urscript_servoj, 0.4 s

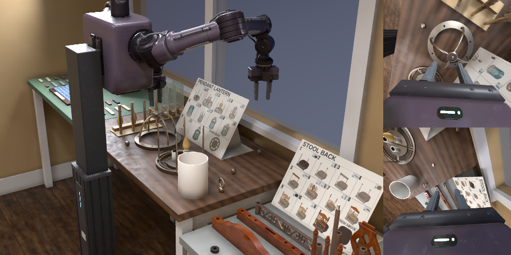R joints 126 52 -128 97 -79 20 61, 500 -326 366, 0 0 -100, 93 -38 0, 38. L joints 101 61 -125 132 -67 -12 90, 319 227 212, 0 -1 -100, 92 38 0, 50. Torso joints 926. Base. Camera -725 -1724 990, 50 78 -38, 84 -54 0
servoj([2.1968, 0.9142, -2.2397, 1.6847, -1.3740, 0.3408, 1.0676]) # right
rq_move(168) # right
servoj([1.7645, 1.0675, -2.1739, 2.3074, -1.1718, -0.2135, 1.5623]) # left
rq_move(139) # left
set_torso([0.926])
set_base([0.000, 0.000, 0.0000])

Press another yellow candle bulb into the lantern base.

servoj([2.1949, 0.9117, -2.2400, 1.6816, -1.3732, 0.3410, 1.0670]) # right
servoj([1.8148, 1.4625, -2.2159, 2.2255, -1.2230, -0.2184, 0.9384]) # left
set_base([0.000, 0.000, -0.0002])
